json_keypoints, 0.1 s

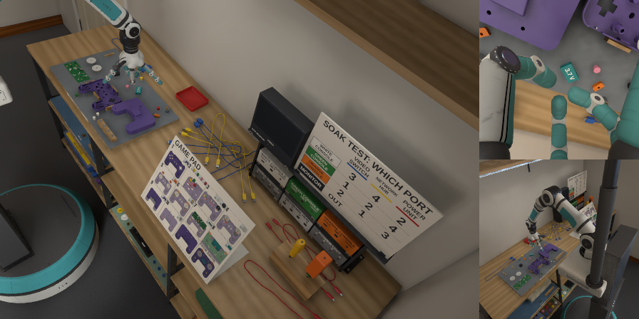R 634 -21 944, -1 0 -100, 54 84 0, 20, tips 0 -18 132, 113 -37 129, 11 14 133, -11 14 133, -113 -37 129. Base. Camera 40 -1109 1983, 51 37 -78, 73 -66 17
{"arm": {"points": [634.2, -20.9, 1064.3, 622.8, -38.0, 944.4, 644.3, -4.3, 944.2], "thumb": [0.0, -18.5, 132.4], "index": [112.7, -36.7, 129.2], "middle": [10.5, 14.3, 132.7], "ring": [-10.5, 14.3, 132.7], "little": [-112.7, -36.7, 129.2]}, "base": [0.0, 0.0, 0.000]}

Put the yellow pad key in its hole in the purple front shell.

{"arm": {"points": [647.2, -7.2, 1054.6, 635.2, -23.7, 934.6, 658.3, 9.6, 934.6], "thumb": [0.0, -18.4, 132.5], "index": [112.8, -36.9, 129.7], "middle": [10.7, 14.7, 132.4], "ring": [-10.8, 14.7, 132.4], "little": [-112.9, -36.9, 129.7]}}
